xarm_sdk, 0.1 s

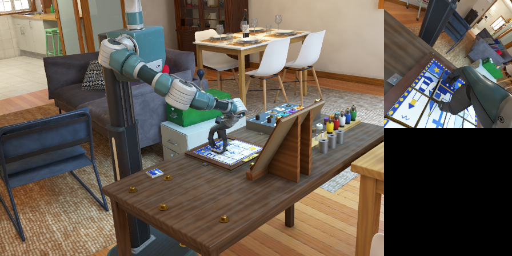R 346 150 819, 0 0 -100, -98 19 0, 50, tips 16 13 124, 24 79 125, 7 78 125, -10 43 56, -22 42 51. Base. Camera 1354 -1438 1605, -55 76 -34, 82 56 -7
arm.set_servo_cartesian([346.4, 149.6, 819.3, -179.9, -0.1, -101.1])
arm.set_gripper_position(444)
arm.move_thumb(16.1, 13.4, 124.3)
arm.move_index(23.9, 78.7, 125.1)
arm.move_middle(6.7, 78.5, 125.2)
arm.move_ring(-10.0, 42.7, 56.0)
arm.move_little(-22.0, 42.1, 50.9)
base.move(0.0, 0.0, 0.0)

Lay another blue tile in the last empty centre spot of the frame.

arm.set_servo_cartesian([346.1, 148.7, 816.3, -179.7, 0.0, -101.2])
arm.set_gripper_position(313)
arm.move_thumb(16.6, 28.5, 122.3)
arm.move_index(23.5, 71.5, 124.4)
arm.move_middle(6.1, 71.2, 123.6)
arm.move_ring(-10.2, 42.9, 55.8)
arm.move_little(-21.3, 41.3, 51.6)
base.move(0.1, -0.1, 0.0)
